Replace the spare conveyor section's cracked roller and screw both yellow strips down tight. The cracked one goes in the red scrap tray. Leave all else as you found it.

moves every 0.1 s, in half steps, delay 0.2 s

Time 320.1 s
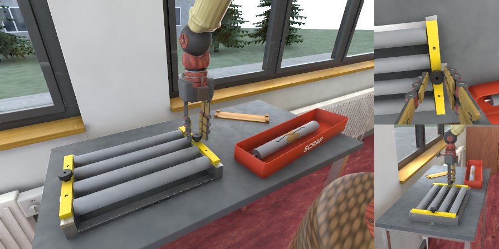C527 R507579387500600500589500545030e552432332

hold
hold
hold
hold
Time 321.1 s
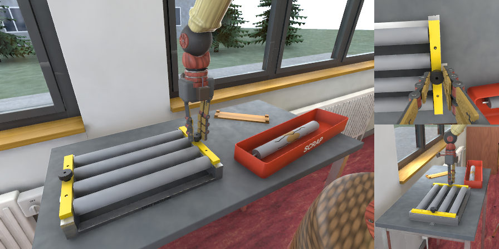C527 R507579387500600500589500545027e552432332

R503496500502550501500
R503496500502600501500
R502498501499618502500
R502498501499618502500
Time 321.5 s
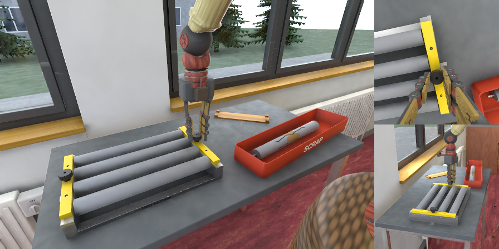C527 R507579387500600500599500510027e552432332

R502496501500620503500
R502496501500620503500
R502496501500620503500
R502496501500620503500
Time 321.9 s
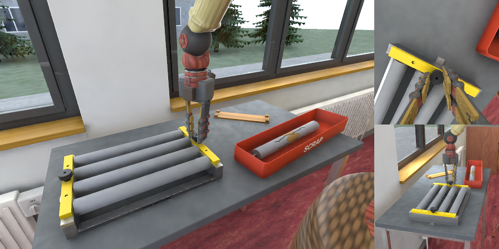C527 R507579387501600500577499437027e551432332

R502498501500618503500
R502498501500618503500
R502496501500620503500
R502496501502620501500
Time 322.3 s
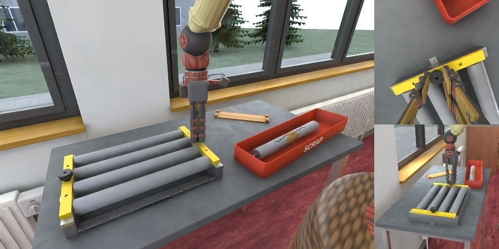C527 R507580387501600499499499400027e551432333

R502496501502620501500
R502496501502620501500
R502496501502618501500
R502498501502618501500
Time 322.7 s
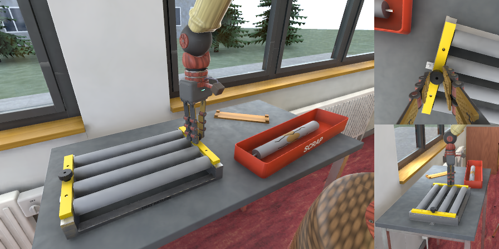C527 R507580387501600499421500439027e551432333

R502496501502620501500
R502496501502620501500
R502496501502620501500
R502496501502620501500
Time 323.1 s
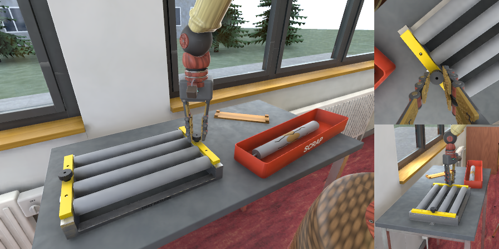C527 R507580387500600499403501524027e551432333

R502496501502618501500
R502498501502618501500
R503496502502620501500
R503496502502620501510
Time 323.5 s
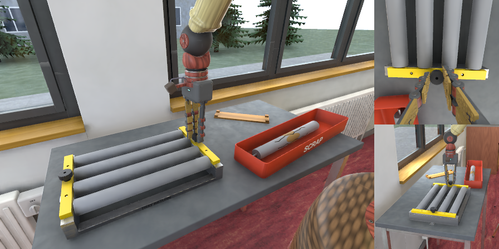C527 R507580387500600499468501595027e552432333

R503496502502620501500
R502496501502610501500
R502496501502568501500
R503496500500526500500
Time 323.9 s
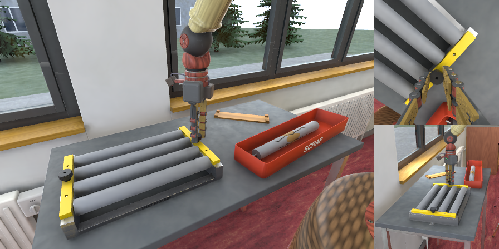C527 R507580387500600500544500590028e552432332

R504498498
R504498498
hold
hold
